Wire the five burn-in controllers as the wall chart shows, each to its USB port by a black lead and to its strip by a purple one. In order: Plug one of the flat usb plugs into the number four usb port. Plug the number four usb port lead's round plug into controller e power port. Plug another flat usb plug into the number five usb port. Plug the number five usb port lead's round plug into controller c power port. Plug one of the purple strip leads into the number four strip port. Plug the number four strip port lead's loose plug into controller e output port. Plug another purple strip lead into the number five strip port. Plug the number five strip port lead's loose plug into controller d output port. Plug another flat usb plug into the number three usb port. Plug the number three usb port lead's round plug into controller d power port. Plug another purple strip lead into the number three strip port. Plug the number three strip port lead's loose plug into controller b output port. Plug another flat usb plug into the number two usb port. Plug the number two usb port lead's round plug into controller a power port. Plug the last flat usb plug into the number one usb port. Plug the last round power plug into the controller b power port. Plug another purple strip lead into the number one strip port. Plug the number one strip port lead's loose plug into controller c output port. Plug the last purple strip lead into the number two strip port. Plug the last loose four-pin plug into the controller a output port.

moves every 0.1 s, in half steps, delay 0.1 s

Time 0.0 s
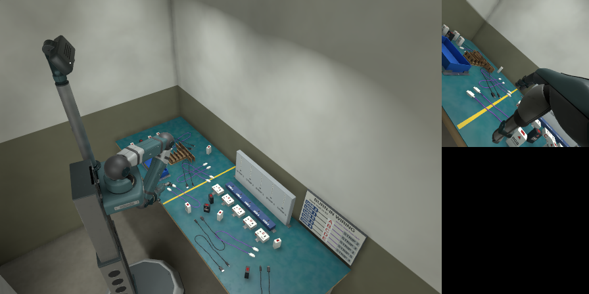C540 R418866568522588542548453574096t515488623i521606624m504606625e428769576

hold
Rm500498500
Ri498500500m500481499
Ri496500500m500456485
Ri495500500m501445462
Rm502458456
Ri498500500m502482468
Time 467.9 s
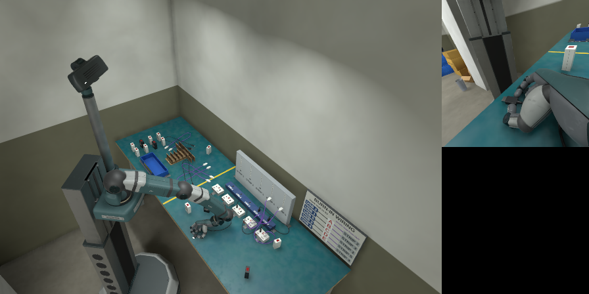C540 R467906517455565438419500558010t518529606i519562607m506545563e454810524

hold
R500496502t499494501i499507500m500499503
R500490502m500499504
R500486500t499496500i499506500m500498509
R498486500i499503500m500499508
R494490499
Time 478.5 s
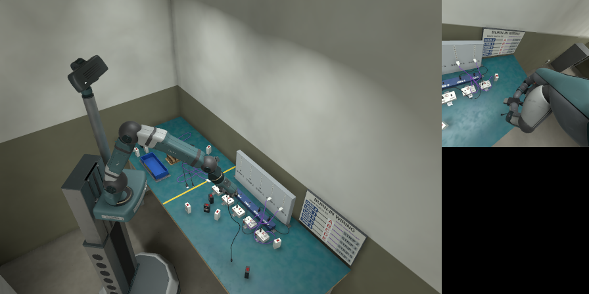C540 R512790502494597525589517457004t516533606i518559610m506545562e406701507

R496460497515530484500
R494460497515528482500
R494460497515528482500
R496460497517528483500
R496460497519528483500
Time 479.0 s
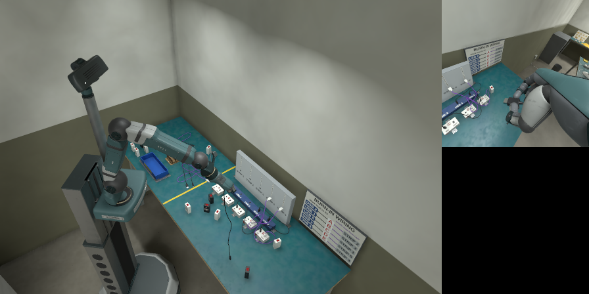C540 R511779502518591538577511437004t516533606i518559610m506545562e396697508

R496462499519526483500
R496460499519524483500
R496460497519524483500
R496456497519522485500
R496450497514516488500
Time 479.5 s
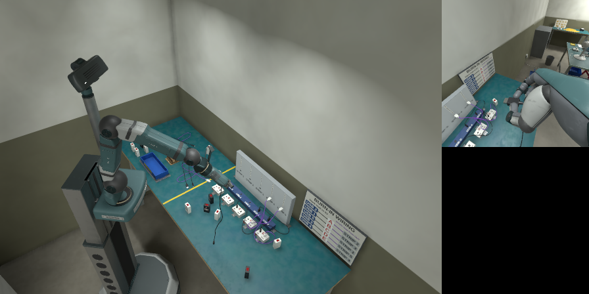C540 R511768502540579546563513423004t516533606i518559610m506545562e387695509

R498444500511512492500
R498438500507508495500
R498432498503504496500
R496436485501504496500
R493444470499506496500
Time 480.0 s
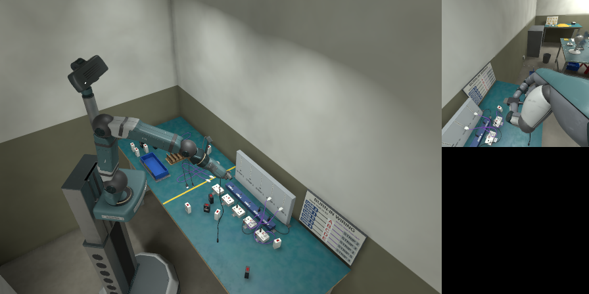C540 R511751501548574547558514419004t516533606i518559610m506545562e381695510

R484460449499510494500
R475474429497516491500
R464486411496520487500
R459494402496522485500t502514492i504483488
R458498408496522487500t502517491i504480486
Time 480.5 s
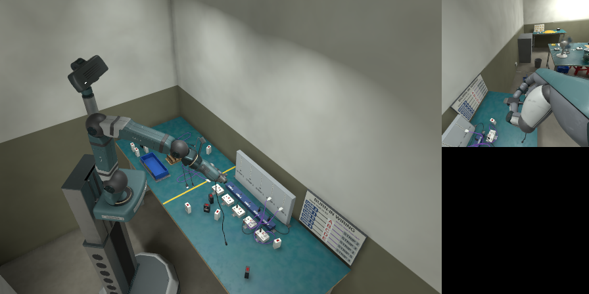C540 R504745482561570538546507412004t516533607i518559610m506545562e373695512

R460498420496518489500t503519489i505478484
R469500440495514493500t503522486i505476481
R478500460497510495500t504524484i506474478
R489500478i505474479
Rt503520488i504477483m500500499
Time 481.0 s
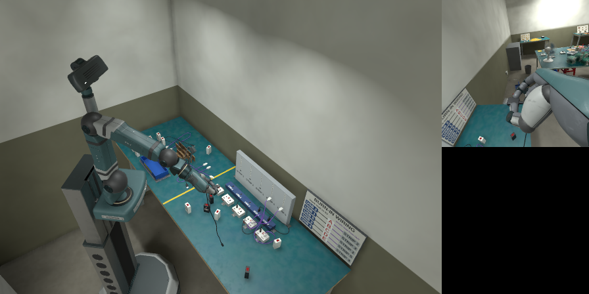C540 R498744469569566529537502407004t515533606i519559610m506545562e369695514

Rt503516491i504480486m500501498
Rt502512494i503484489m500500499
hold
Rm500499501
hold
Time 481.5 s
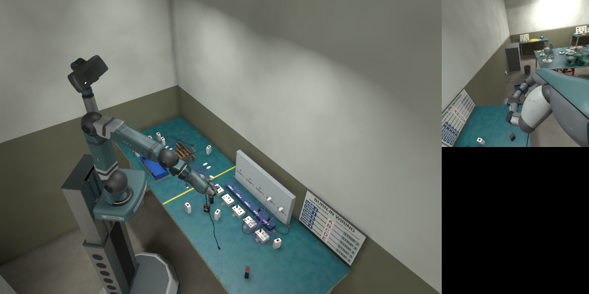C540 R498744468569567529536502407004t516533607i518559610m506545561e369695514

B500500501
B499500505
B498500512
B497500520
R500500502 B495500528
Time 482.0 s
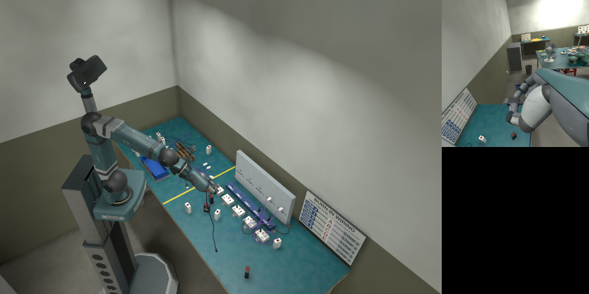C540 R499744473568567531540502408004t516533607i518559610m506545562e368695514

B494500535
B493500541
B492500547
B491500554
B490499560
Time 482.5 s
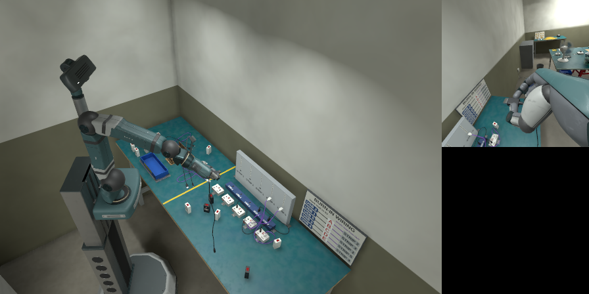C540 R499745497562567542554502416004t516533607i518559610m506545562e364695515

R500500502 B489499566
B489499569
R498500502500500500500 B488499573
B487499578
B487499581
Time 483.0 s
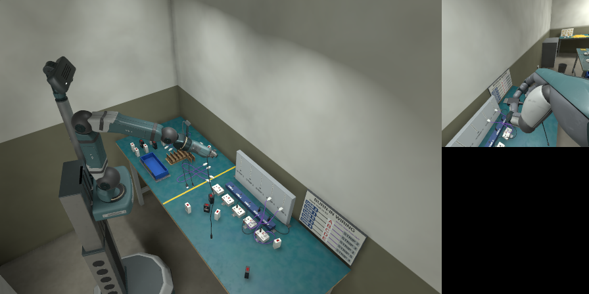C540 R492745534548566557575503433004t515533607i518559610m506545562e356695516

B487499583
B487499585
R502500500 B486498586
B486498586
B486498584
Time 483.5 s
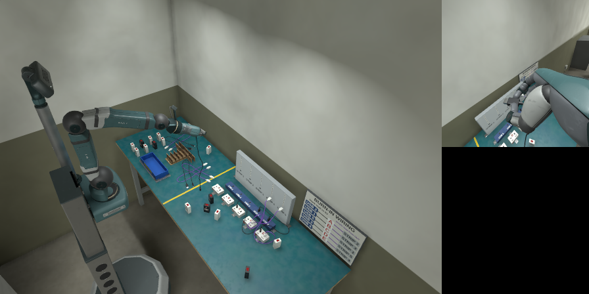C540 R471745574528566569592503460004t516533607i518559610m506545562e348695514

B487498582
B487498581
B488498579
B488498575
B489498571
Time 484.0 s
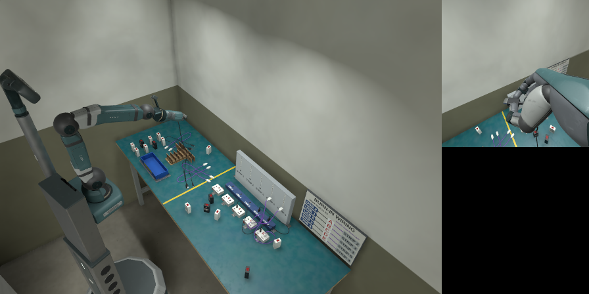C540 R444745601509566574599502486004t515533607i518559610m506545562e342695511

B490498566
B491498561
R502500500 B491498556
B492498550
B493498543
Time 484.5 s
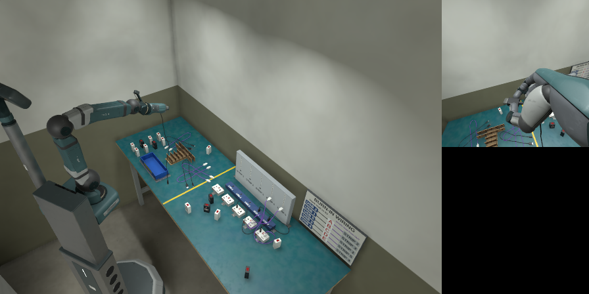C540 R414745618491566574599502510004t516533607i518559610m506545562e336695506

B495498536
R502500500 B496498529
B497498523
B498499516
hold
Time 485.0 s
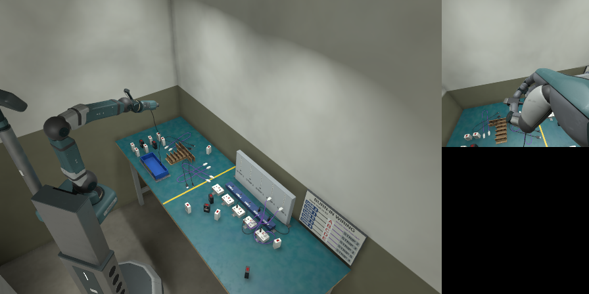C540 R402744623484566573598502519004t516533607i518559610m506545562e335695505

R502500500 B505499500
B513498494
B523498491
B532499492
B541499491
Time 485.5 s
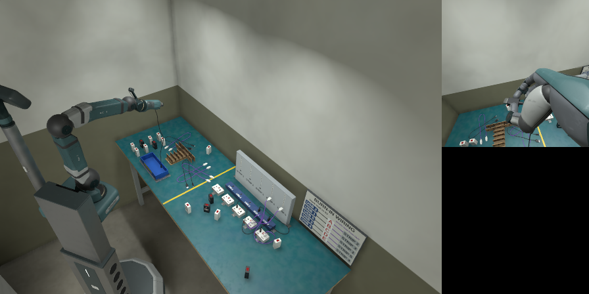C540 R412744627489566574599502513004t516533607i518559610m506545562e338695513

B549499485
B555499479
B561500476
B566500472
R502500500 B569500467
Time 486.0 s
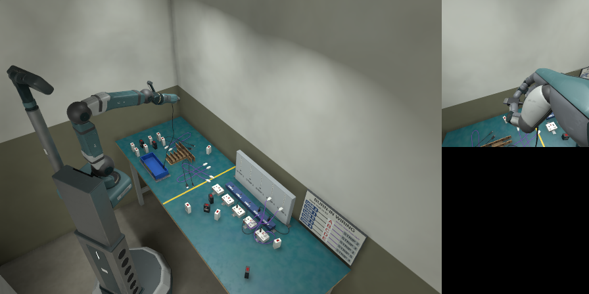C540 R438744645497566575600502502004t516533607i518559610m506545562e351695540

B570499462
B571500461
B570500461
R502500500500500500500 B568500461
R500500498 B565500459
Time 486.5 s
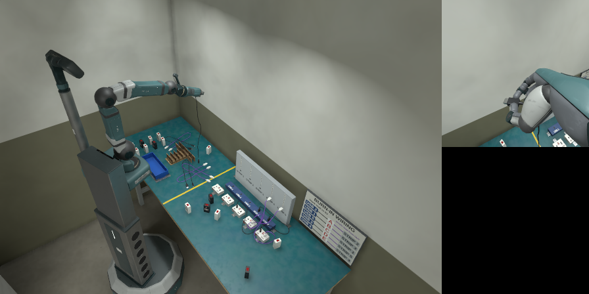C540 R473745662508567574599502487004t516533607i518559610m506545562e372695571

B559500462
B553500464
B546500469
B539500474
B530501479
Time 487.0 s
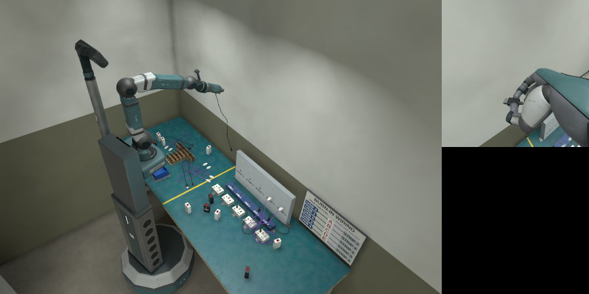C540 R499745670516567573597502477004t516533607i518559610m506545562e387695588

R498498498 B520501485
R496498497 B510501491
hold
hold
hold
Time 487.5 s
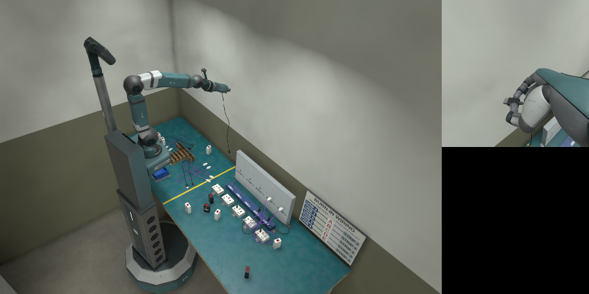C540 R507745671518567572596502473004t516533607i518559610m506545562e393695595

hold
B500500500
hold
hold
hold
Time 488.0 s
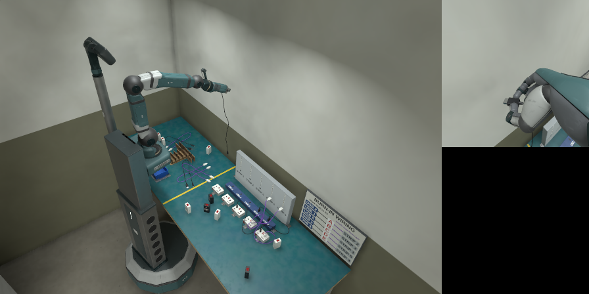C540 R507745671518567572596502473004t516533607i518559610m506545562e393695595

hold
hold
hold
hold
hold
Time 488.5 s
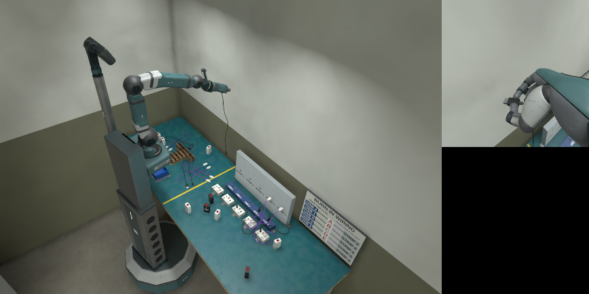C540 R507745671518567572596502473004t516533607i518559610m506545562e393695595

hold
hold
hold
hold
hold
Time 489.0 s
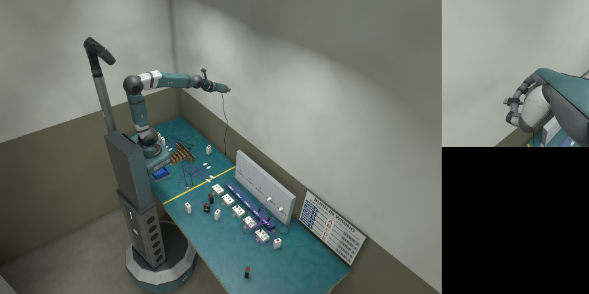C540 R507745671518567572596502473004t516533607i518559610m506545562e393695595

hold
R509500493500502500500
R519500483500506500500
R536502467500510500500
R551502452500514500500
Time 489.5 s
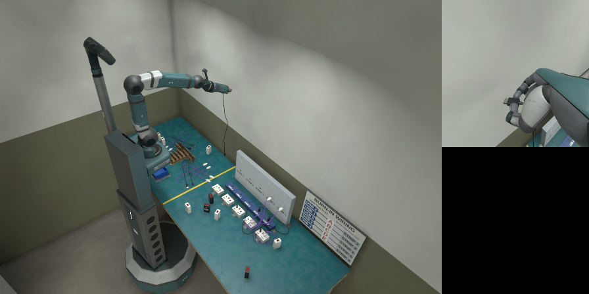C540 R511745667521566572595502470004t516533607i518559610m506545562e394695596

R563504435500518500500
R572502423500522500500m500500501
R571502412500522500500t502515492i504481487
R570502408500522500500t503518489i505479484
R564504405498522500500t503521488i505477482
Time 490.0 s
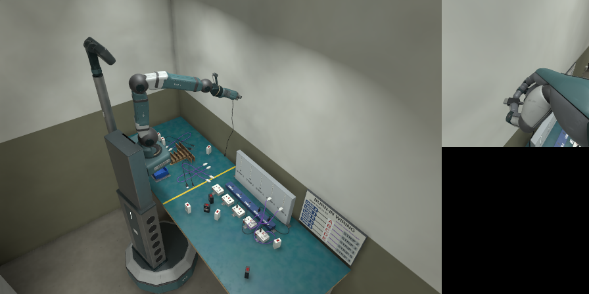C540 R528745648533567567588503453004t515533607i518559610m506545562e401695599

R561504403498522498500t504523486i505475480
R557504398500522498500t505526483i506474477
R554502395500522500500t505527482i506473476
R550502395500522500500
R544502394500522498500
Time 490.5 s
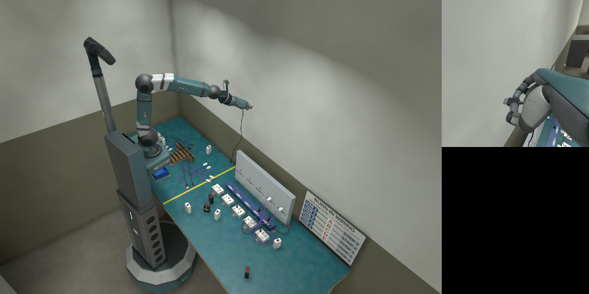C540 R543746624546567559578503437004t515533607i519559610m506545562e409695600

R540502391500522498500
R535502388498522500500
R531502388498520500500
R527504387498520500500
R523502386500522500500
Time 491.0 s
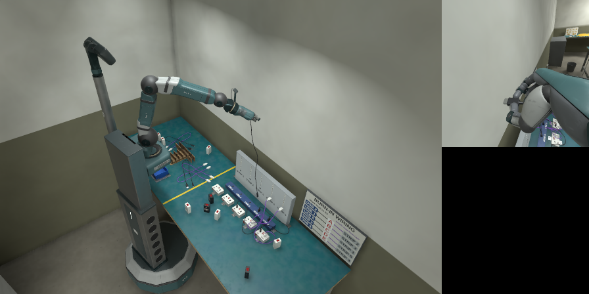C540 R552747596556567549565502424004t515533607i519559610m506545562e416696597

R519502386500522500500
R513502385498520500500
R509504384498520500500
R505502385500520498500
R501502387500520500500
